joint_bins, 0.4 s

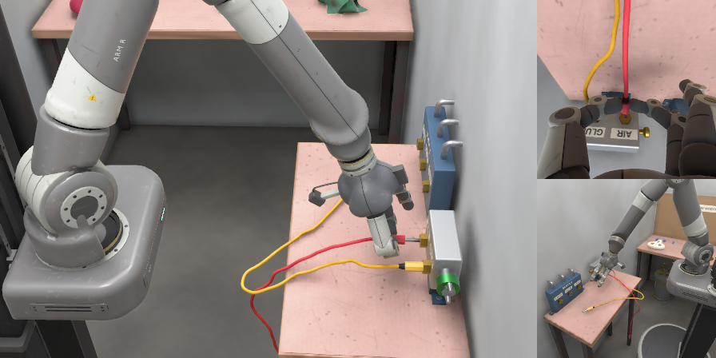R joints -39 24 -23 126 -6 14 -69, 562 114 83, 37 -5 -93, 6 100 -3, 8, tips 0 -18 157, 30 95 176, 0 14 160, -30 94 176. Torso joints 775. Camera 422 -754 969, -6 76 -65, 100 5 -4

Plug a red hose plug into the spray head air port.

129 129 129 127 128 128 128 0 128 128 128 128 128 128 128 128 128 128 128 128 128
